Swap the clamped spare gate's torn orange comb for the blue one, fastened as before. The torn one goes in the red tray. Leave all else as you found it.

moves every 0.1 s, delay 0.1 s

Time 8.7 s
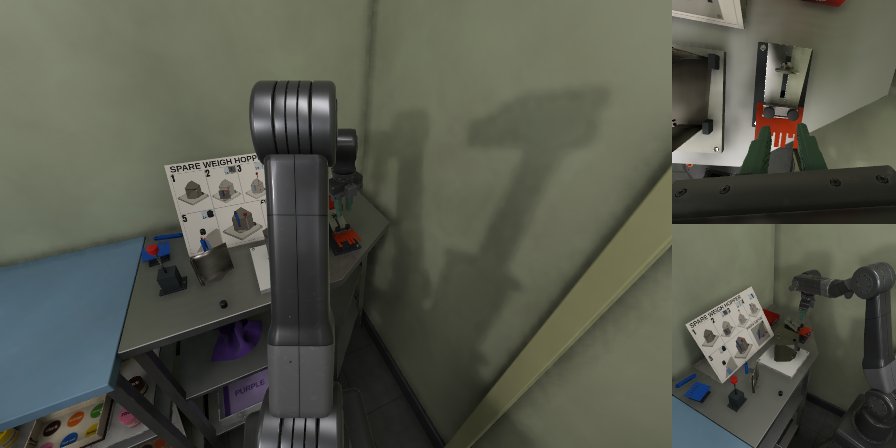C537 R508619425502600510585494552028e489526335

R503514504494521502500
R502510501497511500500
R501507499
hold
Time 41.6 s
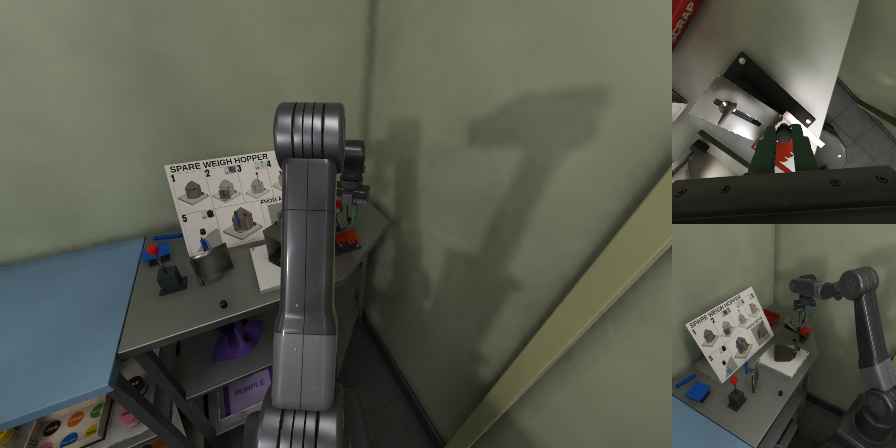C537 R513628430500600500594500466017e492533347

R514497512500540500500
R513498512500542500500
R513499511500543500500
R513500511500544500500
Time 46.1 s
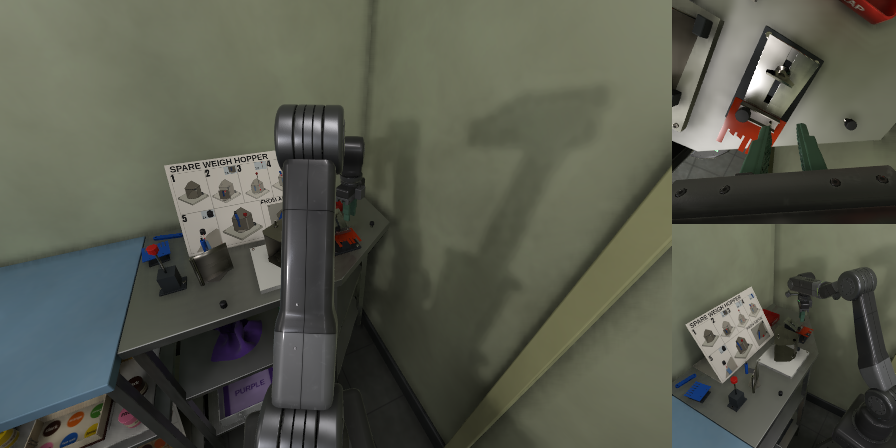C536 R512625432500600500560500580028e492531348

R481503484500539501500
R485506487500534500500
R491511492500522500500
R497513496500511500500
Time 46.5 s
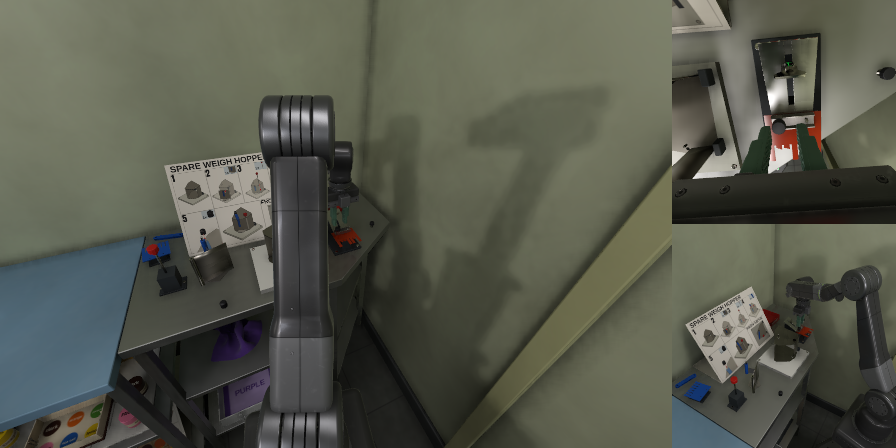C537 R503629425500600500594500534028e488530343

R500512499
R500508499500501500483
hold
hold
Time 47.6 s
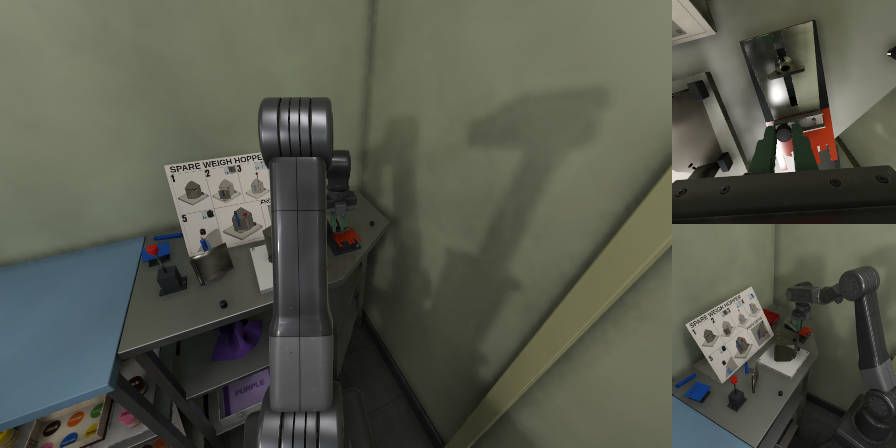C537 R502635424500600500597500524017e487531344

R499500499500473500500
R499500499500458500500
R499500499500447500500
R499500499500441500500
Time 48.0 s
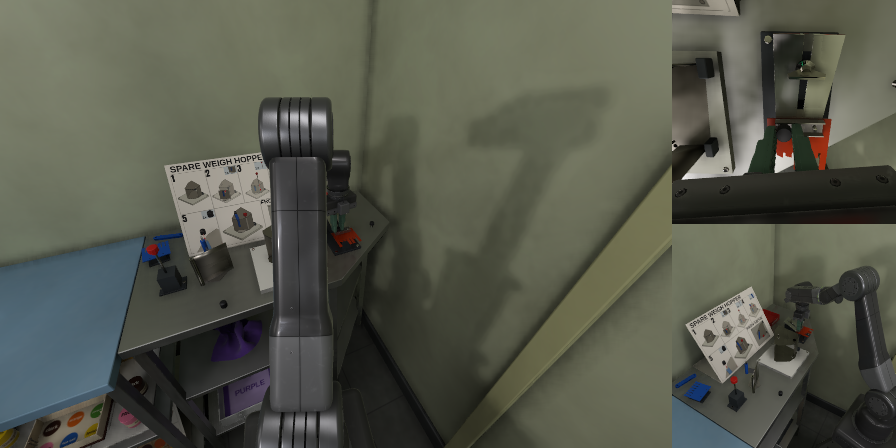C537 R502635424500600500582500557017e487531344

R499500499500440500500
R499500499500440500500
R499500498500440500500
R499500498500440500500
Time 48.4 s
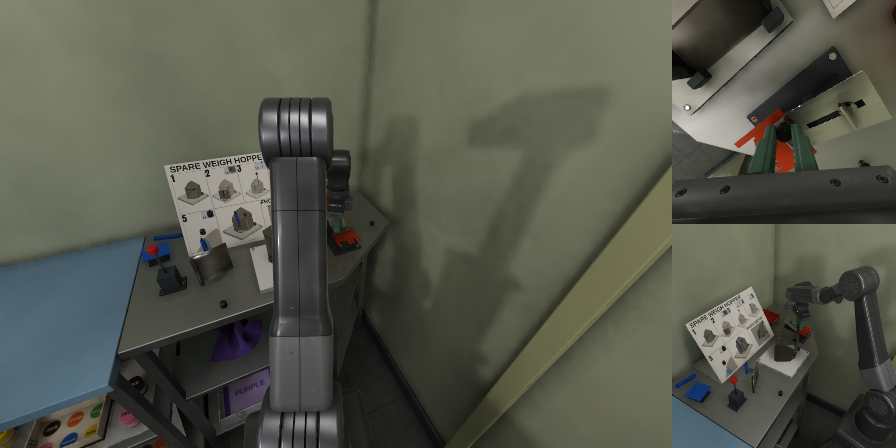C537 R502635424500600500507500600017e487531344

R499500498500440500500
R499500498500440500500
R499500498500440500500
R499500498500440500500
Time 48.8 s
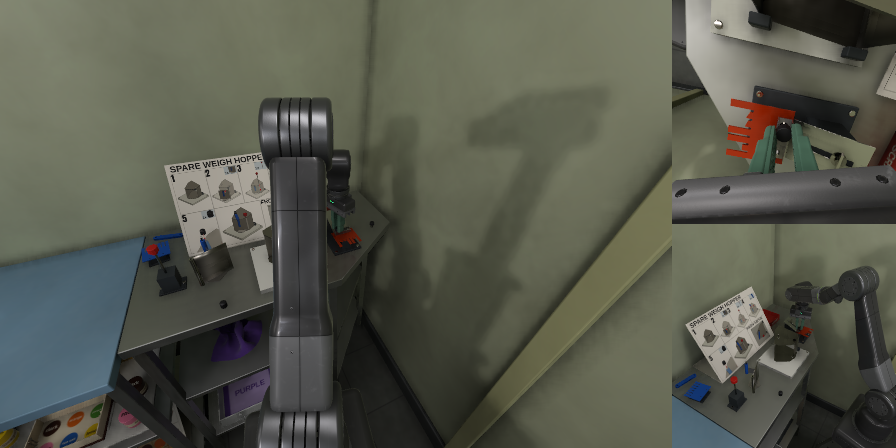C536 R503632425500600500426500568017e488528345

R499500498500439500500
R499500498500439500500
R499499498500440500500
R500499498500440500500
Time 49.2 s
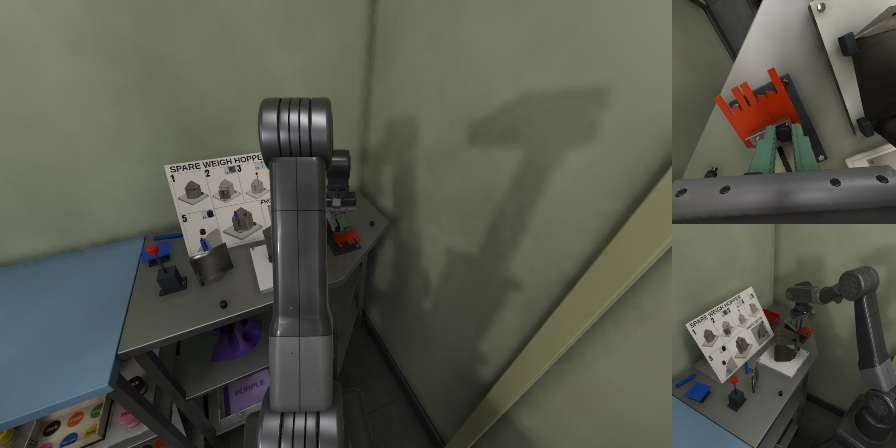C536 R503632425500600500401500484017e488528345

R500499498500440500500
R500499498500440500500
R500499498500440500500
R500499498500441500500
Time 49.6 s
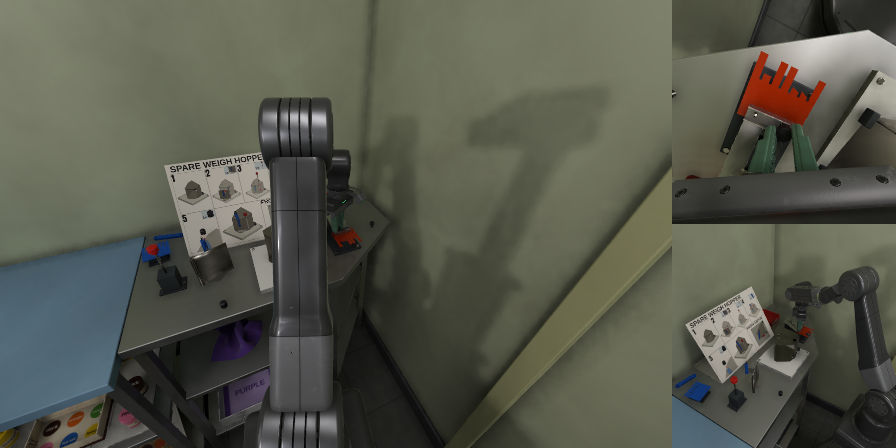C536 R503632425500600500451500413017e489528345

R500499498500441500500
R500499498500440500500
R500499498500440500500
R500499499500440500500
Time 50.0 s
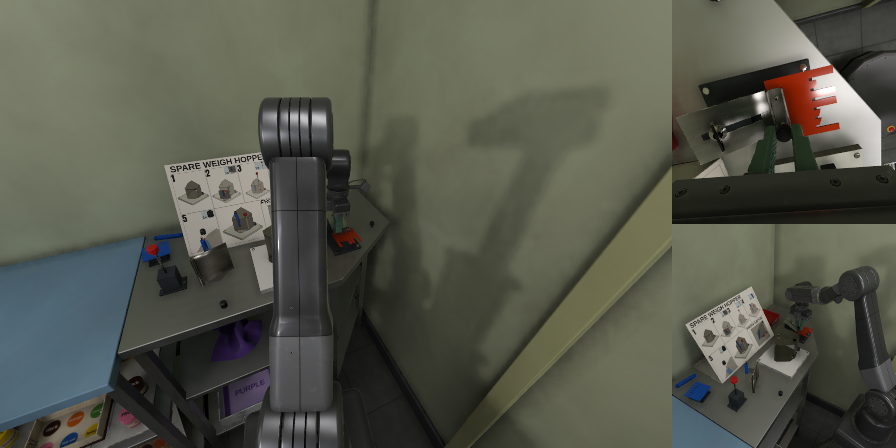C536 R503632425500600500538500407017e489528345

R500499499501442500510
R500499499501453500500
R500499499500467500500
R500499499500482500500
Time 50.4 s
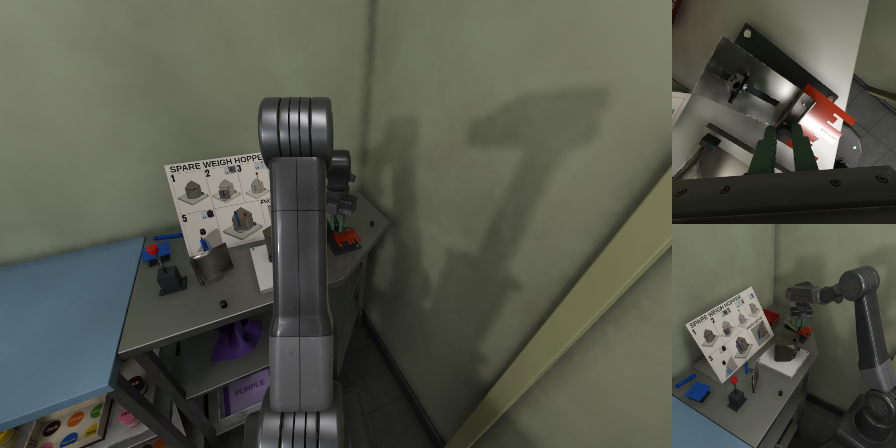C537 R502634424500600500593500464020e487531344

hold
hold
hold
hold
R500500499500512500500
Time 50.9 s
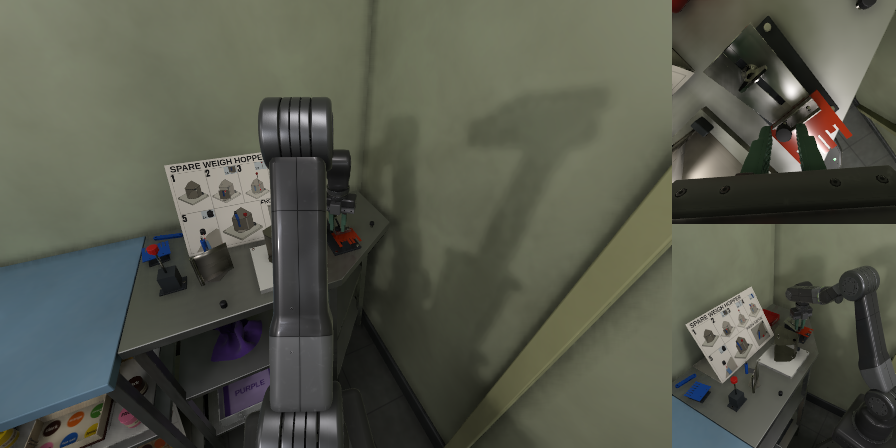C537 R502634424500600500598500479027e488531344

R500500499500527500500
R500499499500542500500
R499499499500553500500
R499499499500558500500
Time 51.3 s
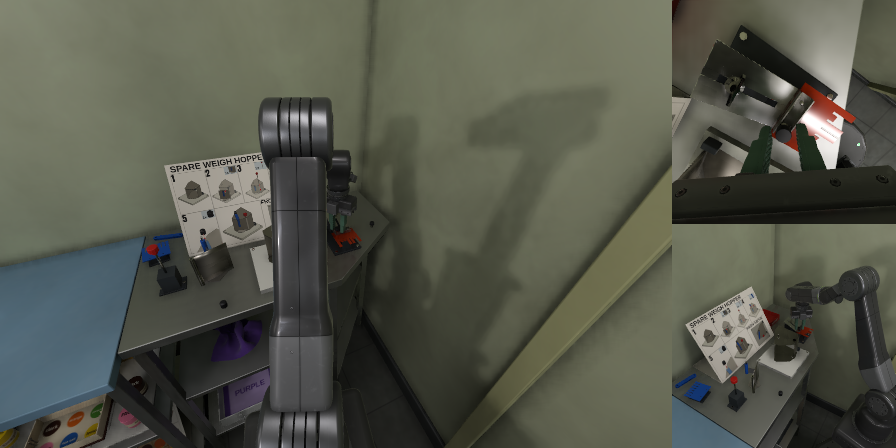C536 R503632425500600500584500446027e489528345

R500500499500559500500
R500500499500560500500
R500499499500560500500
R499499499500560500500
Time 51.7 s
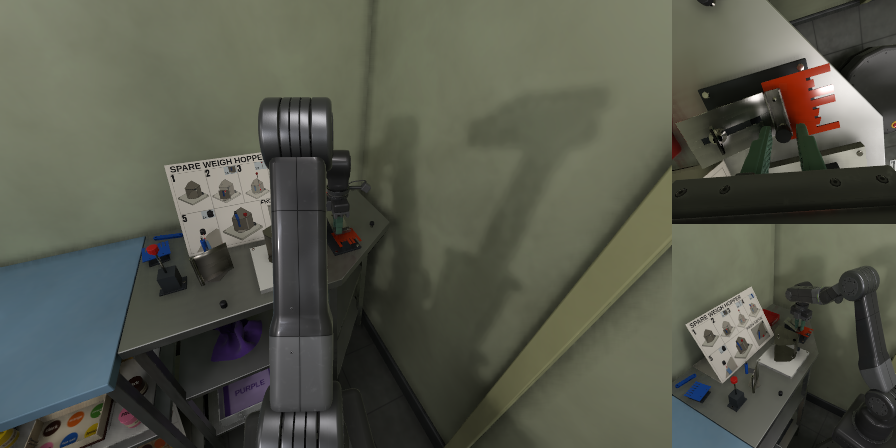C537 R502635424500600500510500401027e487531344

R500499499500560500500
R500499499500559501500
R500499499500559501500
R500499499500560500500
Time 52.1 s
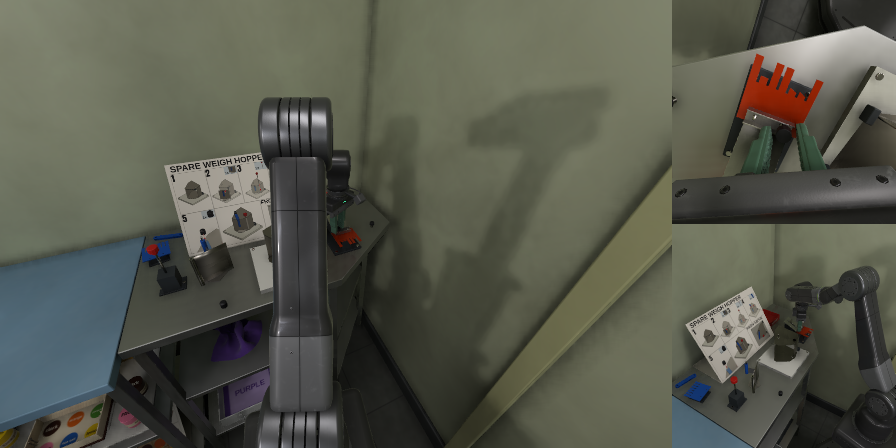C536 R503632425500600500429500429027e489528345

R500500499499560500500
R499500499500559500500
R500500499500559500500
R500499498500560500500
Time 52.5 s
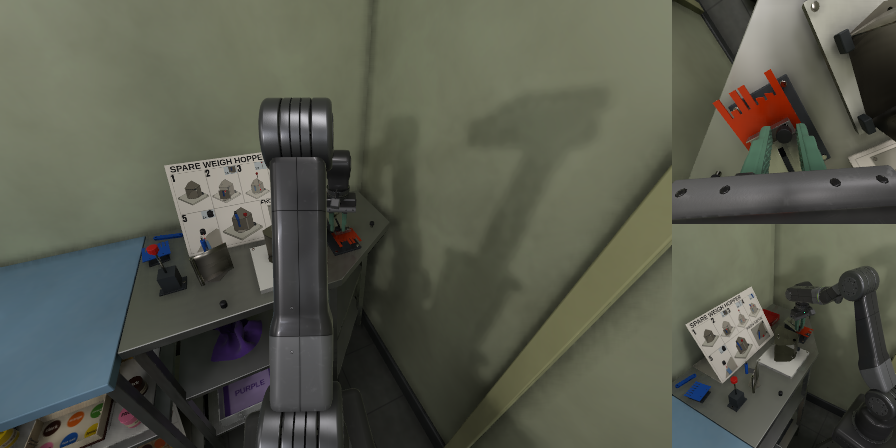C537 R502635424500600500401500512027e488531344

R500499499500560500500
R499499499500559500500
R499499499500559500500
R500499499500560500500
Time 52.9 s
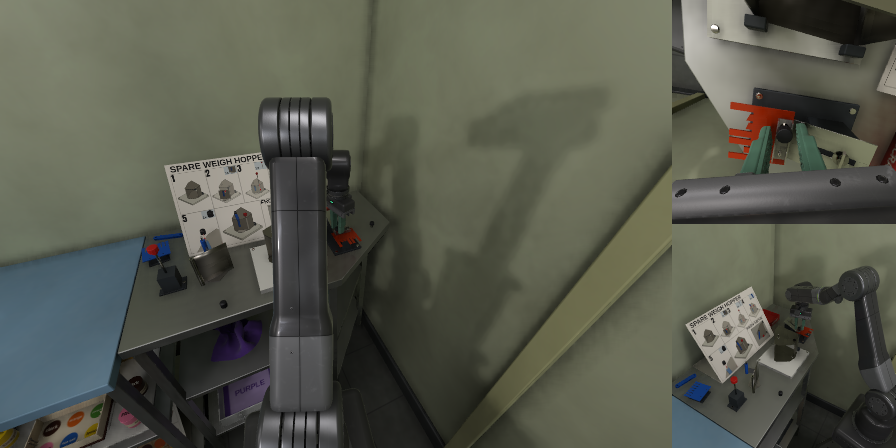C537 R502635424500600500447500585027e487531344

R500500499500560500500
R500500499500560500500
R500499499500560500500
R500499499501559500500
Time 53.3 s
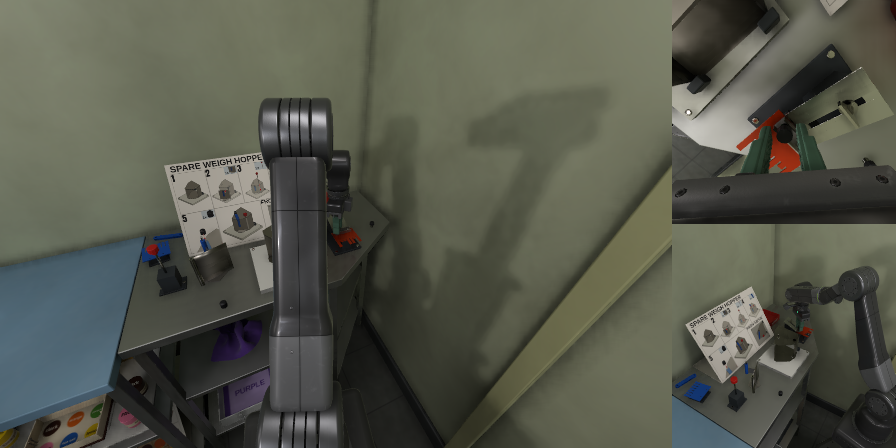C537 R502635424500600499534501594027e487531344

R499499499501557500484
R499499499500547500500
R500499499500534500500
R500500499500518500500
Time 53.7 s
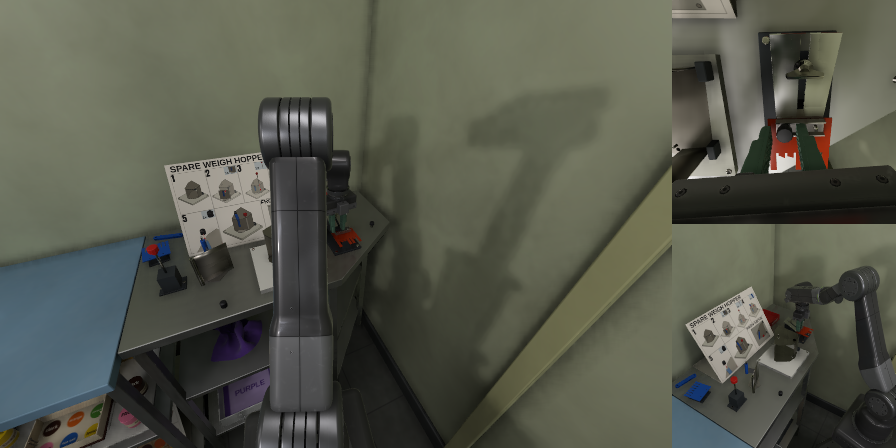C537 R502635424500600500592500539027e487531344

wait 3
R499499499500500500493
hold
hold
R500499499500488500500
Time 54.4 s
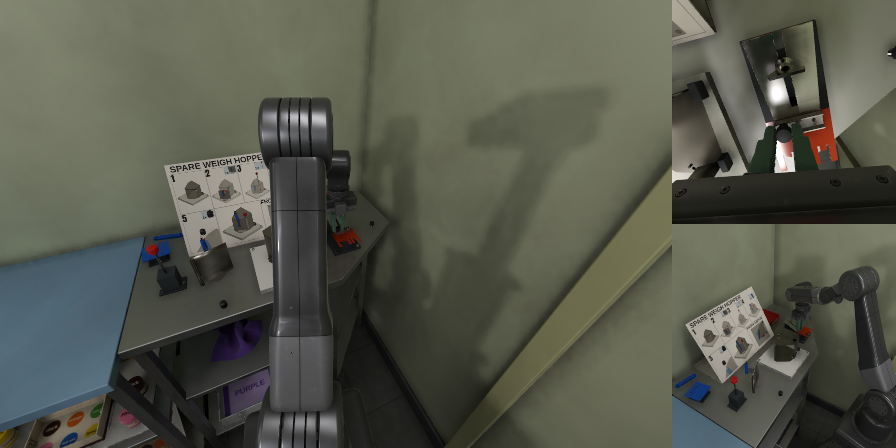C537 R502635424500600500597500524017e487531344

R500499499500473500500
R499499499500458500500
R499499499500447500500
R499499499500442500500
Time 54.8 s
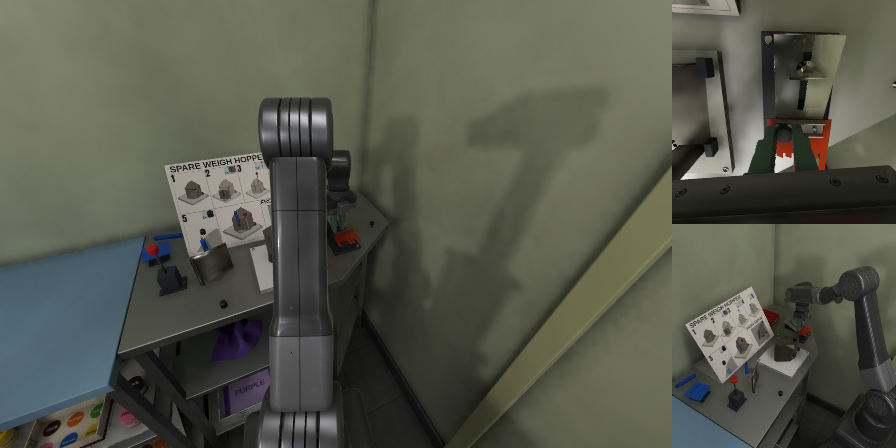C537 R502635424500600500582500558017e487531344

R499499499500441500500
R499499498500440500500
R499499498501440500500
R499499498501440500500
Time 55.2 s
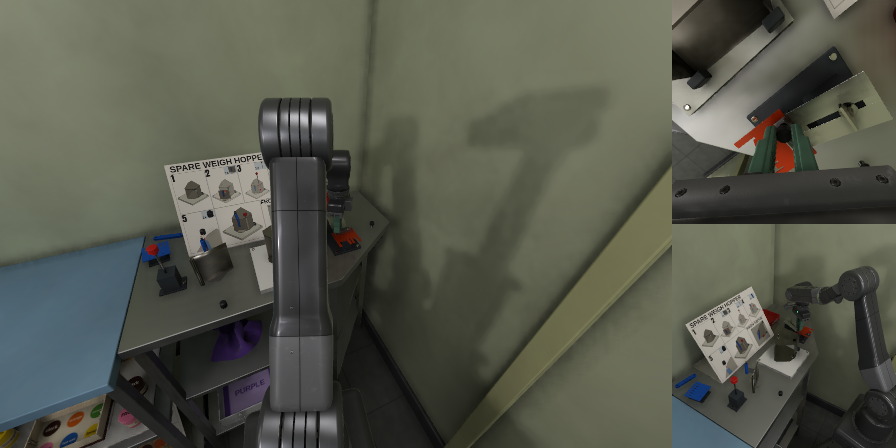C537 R502635424500600500507500600017e487531344

R499499498500441500500
R499499498500441500500
R499499498500440500500
R499499498500440500500
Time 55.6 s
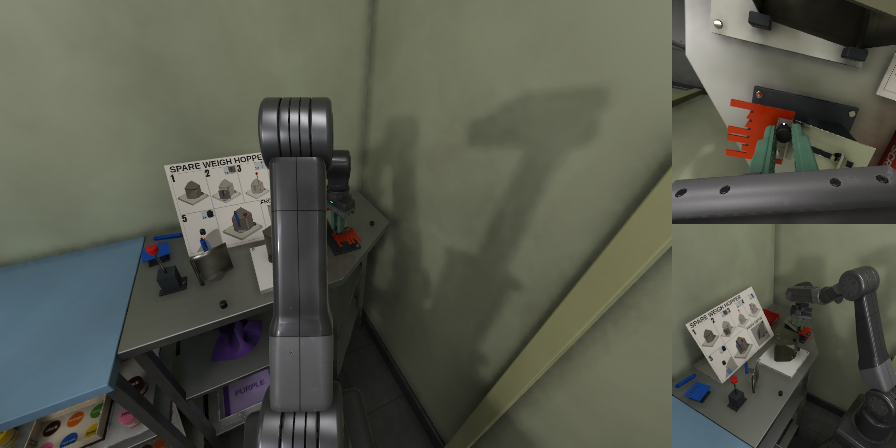C536 R503632425500600500426500567017e488528344

R499499498500440500500
R499499498500440500500
R499499498500441500500
R500499498500441500500
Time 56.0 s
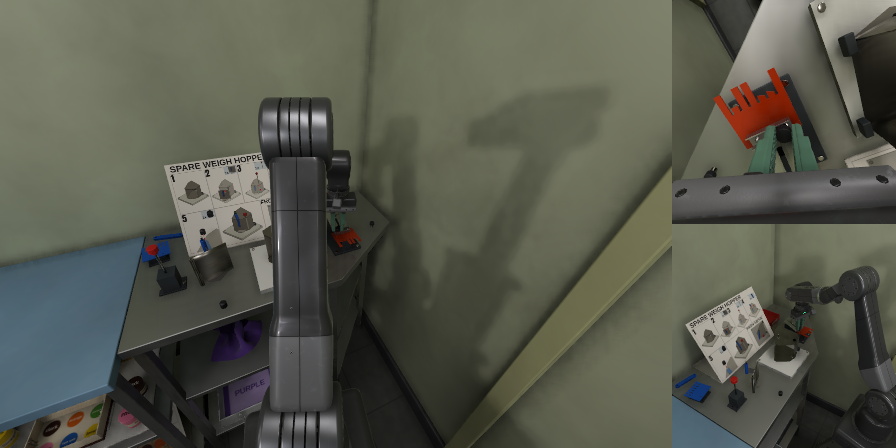C536 R503632425500600500401500483017e489528345

R500499498500440500500
R500499498500440499500
R500499498500441499500
R500499498500441500500
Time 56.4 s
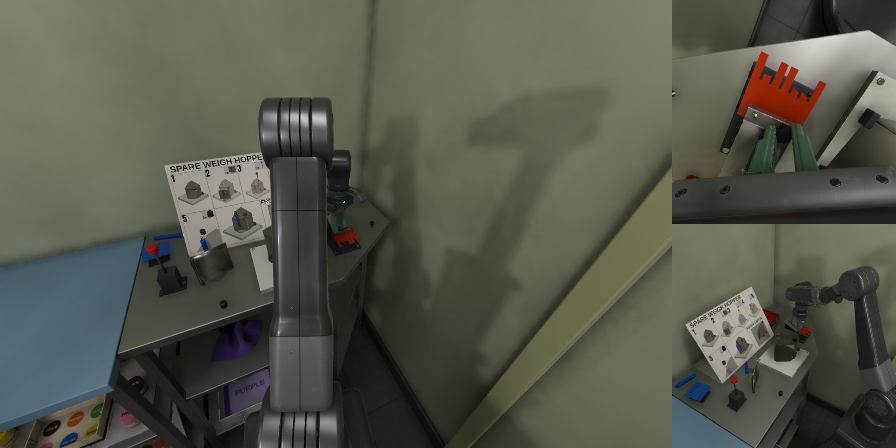C536 R503632425500600500451500413017e489528345

R500499498500440500500
R500499498501440500500
R500499498501440500500
R500499498500440500500
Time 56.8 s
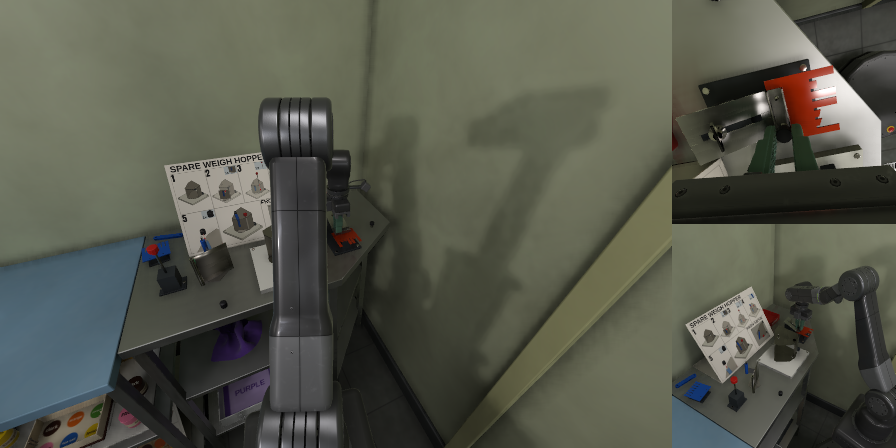C536 R503632424500600500538500407017e489528345

R500499498500443500510
R500499499500453500500
R500499499500466500500
R500499499500482500500
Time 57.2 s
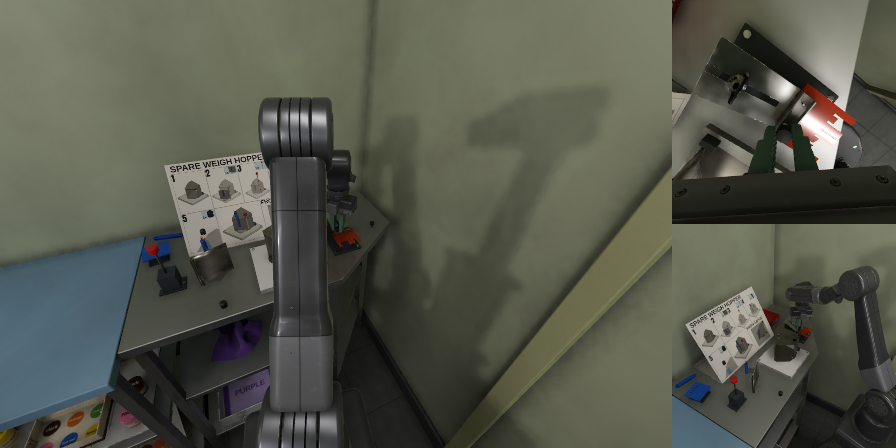C536 R503632424500600500594500465023e489528345

hold
hold
hold
hold
R499499499501512500500
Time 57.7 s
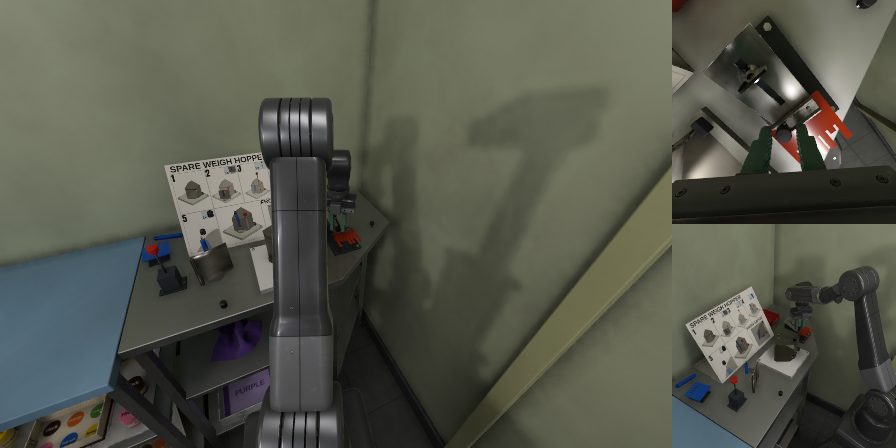C537 R502635424500600499598500479027e488531344

R499499499501526500500
R500499498500542500500
R500499499499554500500
R500499499500558500500
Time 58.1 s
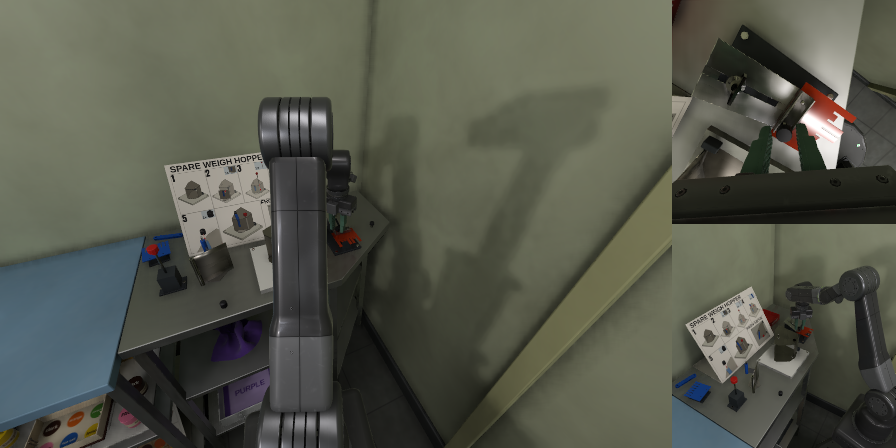C537 R502634424500600500584500445027e487531344

R500500499500559500500
R500499499500560500500
R500499499500560500500
R499499499500559500500
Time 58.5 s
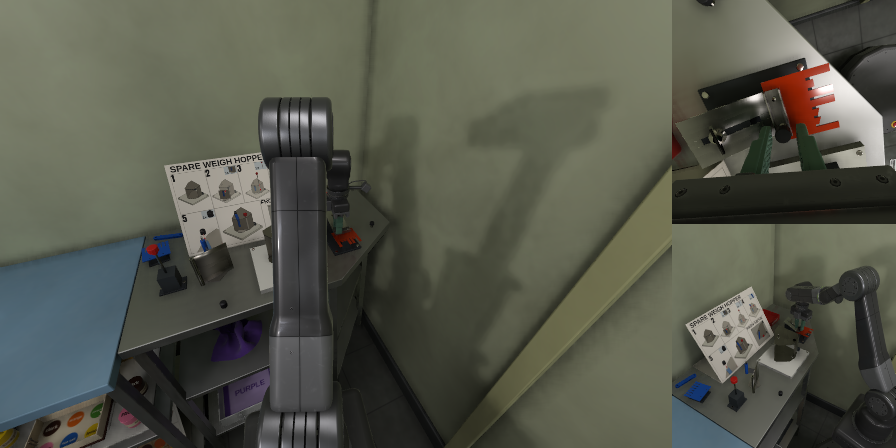C537 R502635424500600500510500401027e488531344

R499499499500559500500
R500500499500560500500
R500500499500560500500
R500499499500560501500
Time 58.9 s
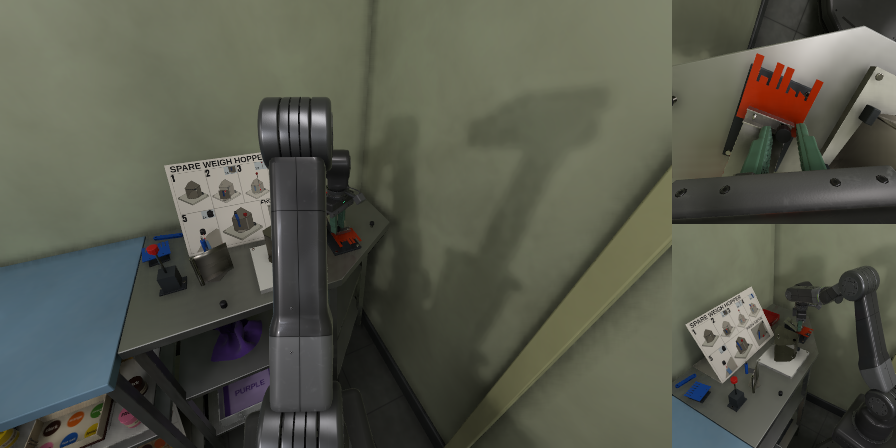C537 R502635424500600500429500430027e487531344

R500499499500560501500
R500499499500559500500
R499499499500559500500
R499499499500560500500
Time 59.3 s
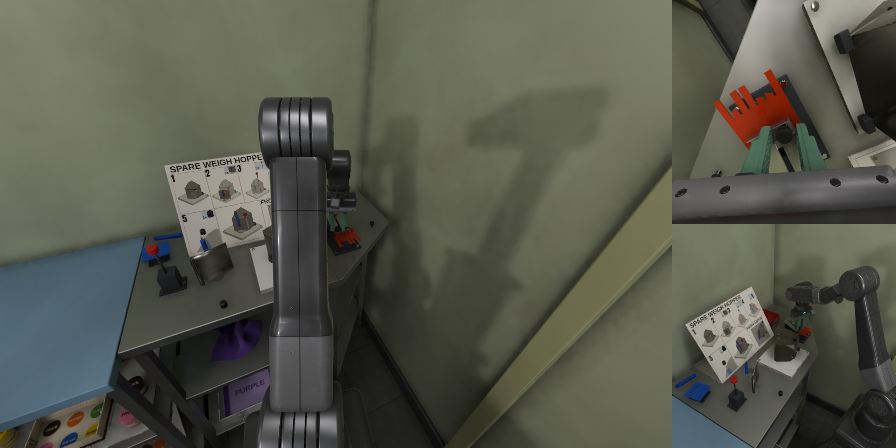C537 R502635424500600500401500512027e487531344

R500499499500560500500
R500500499500559500500
R500500499500559501500
R500499499500560501500
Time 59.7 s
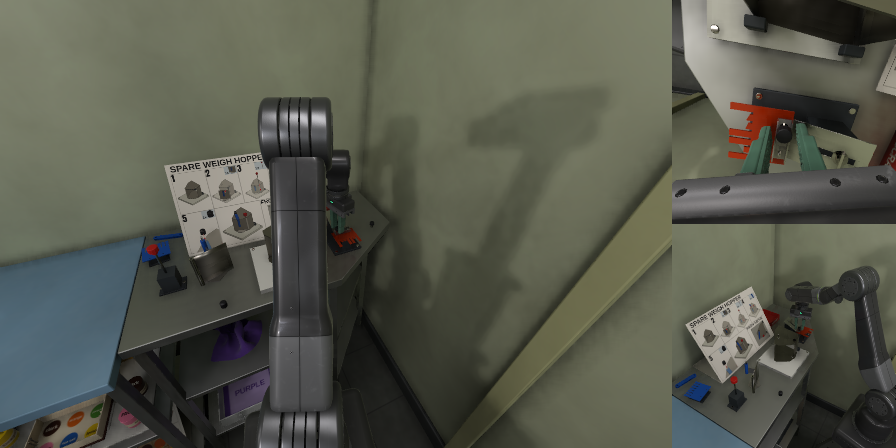C537 R502635424500600500447500585027e487531344

R500499499500560500500
R500499499500560500500
R499499499500559500500
R500499499500559500500
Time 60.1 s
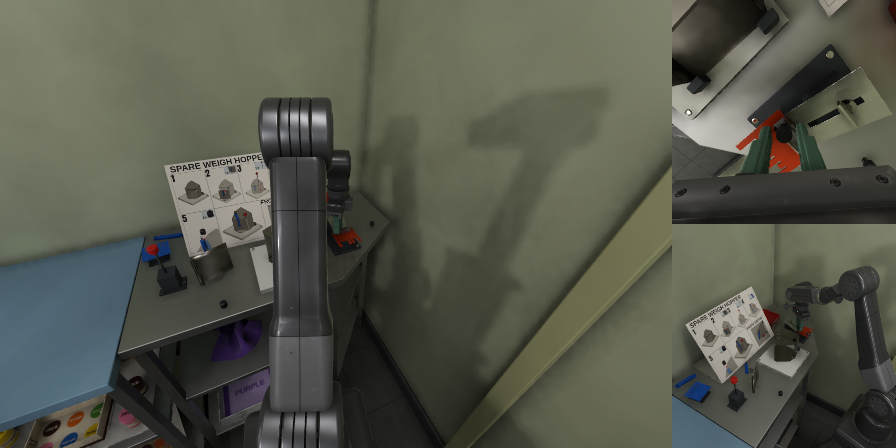C537 R502635424500600500534500594027e488531344

R500499499500558500483
R500499499500547500500
R499499499500533500500
R499499499500518500500
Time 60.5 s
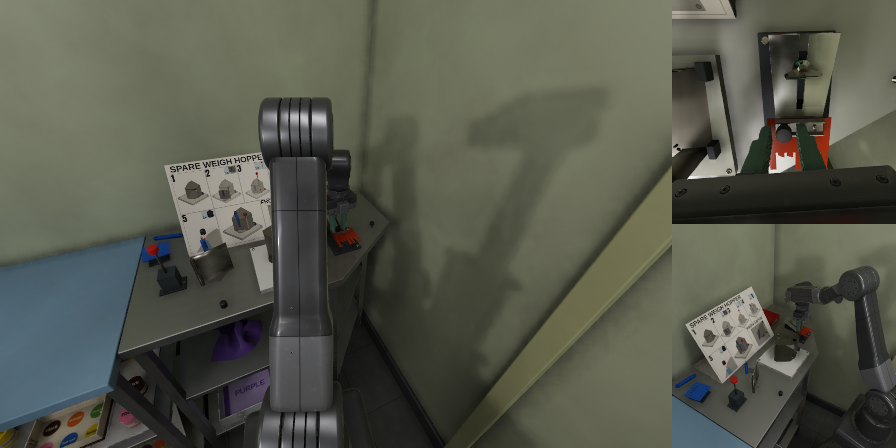C537 R502634424500600500592500539021e488531344

hold
hold
R500499499500500500493
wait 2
R499499499500488500500
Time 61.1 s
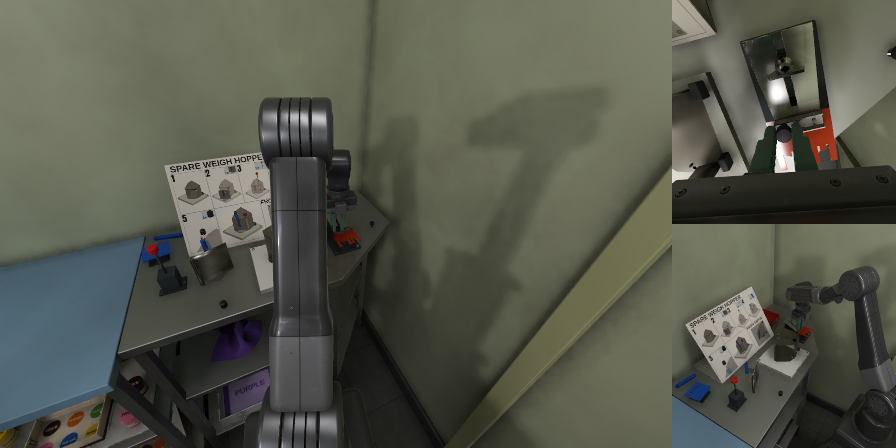C537 R502634424500600500597500524016e488531344

R499499499500473500500
R499499499500458500500
R499499499500447500500
R499499499501442500500
